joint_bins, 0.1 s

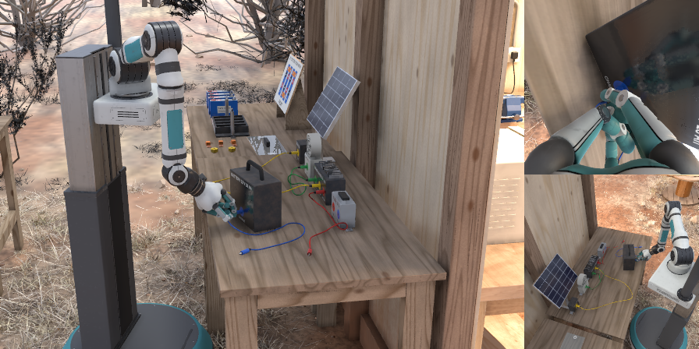R joints 51 63 117 94 49 -108, 446 -184 45, 62 43 -66, 70 -67 23, 30, tips 0 32 90, -3 -11 144, -7 7 144, -16 22 108, 18 6 106. Torso joints 872. Base. Camera 887 -2178 897, -16 93 -33, 99 17 -1

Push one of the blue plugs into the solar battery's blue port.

128 128 128 128 128 128 45 128 128 128 128 128 128 128 128 128 128 128 128 128 128 128 128 128 128 128
